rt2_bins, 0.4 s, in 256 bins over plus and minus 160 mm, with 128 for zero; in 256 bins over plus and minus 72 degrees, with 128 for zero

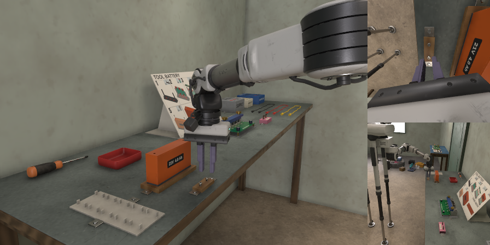R 639 144 48, 0 -1 -100, 97 25 -1, 18. Base. Camera 318 763 323, 52 -82 -22, -85 -53 -1

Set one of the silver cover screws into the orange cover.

0 128 127 114 128 127 128 214 128 128 128
